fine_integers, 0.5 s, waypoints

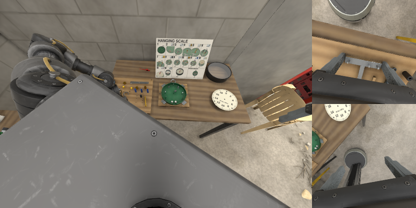R 422 -301 408, 0 0 -100, 0 -100 0, 110. L 237 431 13, 0 0 -100, -52 85 0, 100. Base. Head 34 63. Camera 102 35 724, 37 26 -89, 56 -83 0
42186,-30076,40773,31414,-12,-2,11000,23682,43139,1324,-8483,30243,67,10041,0,0,0,5992,11008

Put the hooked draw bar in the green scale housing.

42119,-30075,40803,31416,-10,-10,11000,23705,43148,2416,-8288,30298,66,8545,-5,1,0,5842,10961
